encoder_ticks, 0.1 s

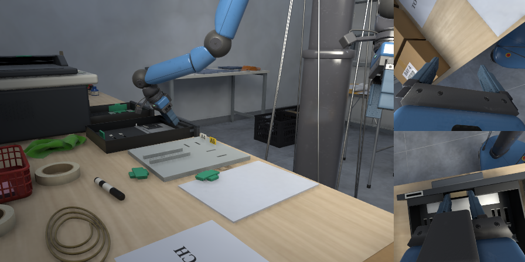R joints 70 13 60 -25 -98 136, 101 -551 46, -53 23 -82, 41 91 0, 43. L joints -3 -19 131 0 -90 105, 387 199 224, 37 -2 -93, -91 -21 -36, 94. Torso joints 789. Base. Camera 1111 216 349, -81 -52 -27, -54 84 -1
2848,2198,2727,1764,933,3591,43,2012,1828,3539,2046,1027,3246,94,789,0,0,2048

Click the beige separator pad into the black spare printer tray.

2848,2200,2724,1767,934,3591,27,2013,1828,3538,2046,1029,3245,94,789,0,0,2048
